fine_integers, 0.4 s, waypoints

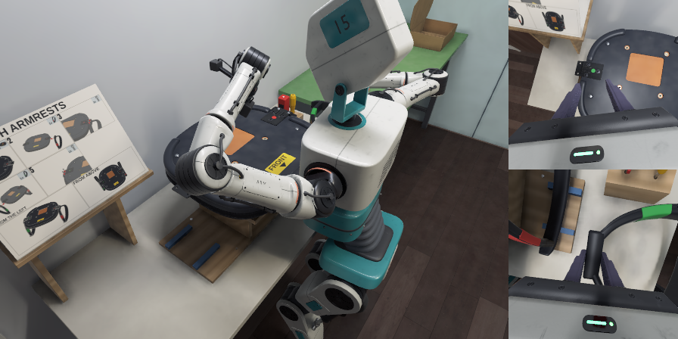R 276 -421 151, 22 7 -97, 0 -100 -7, 36. L 368 196 474, 43 12 -89, 26 -97 0, 61. Base. Camera -170 805 1057, 42 -62 -66, -84 -54 -3
27614,-42090,15086,-30551,141,-3468,3571,36778,19573,47365,-29716,-3857,-7057,6097,0,0,0

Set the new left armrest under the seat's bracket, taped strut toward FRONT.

26844,-41819,26895,-29280,-2215,-3536,0,36767,19652,47331,-29724,-3868,-7053,6097,-14,1,-1
